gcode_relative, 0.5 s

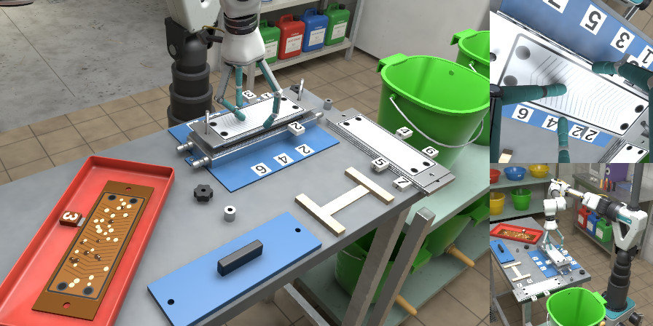R 463 -240 66, 2 16 -99, 16 97 16, 59, tips 0 -14 193, 46 10 199, -46 12 199. Base. Camera 987 -841 587, -51 58 -63, 72 69 7

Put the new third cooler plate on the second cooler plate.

G91 G1 X1.0 Y1.0 Z-7.1 A-7.9 B1.1 C-0.1 S43.8
M100 (index) 1.4 -1.6 -0.1
M100 (middle) -1.0 -1.2 -0.1
